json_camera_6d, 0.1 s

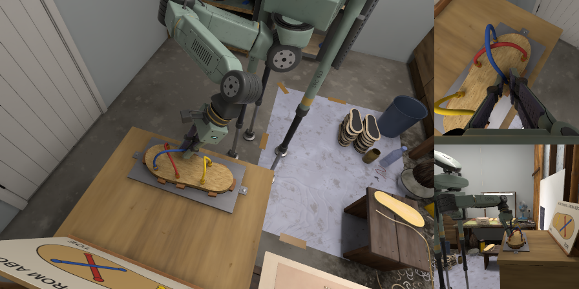R -83 18 637, -55 57 61, -24 -81 54, 11. Camera 1438, 5 -56 -82
{"arm": {"position": [-0.083, 0.018, 0.637], "rotation": [-0.800, -0.153, -0.580, -0.236, -0.808, 0.539], "gripper": 0.011}}

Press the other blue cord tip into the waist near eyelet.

{"arm": {"position": [-0.083, 0.018, 0.637], "rotation": [-0.803, -0.150, -0.577, -0.236, -0.809, 0.538], "gripper": 0.024}}
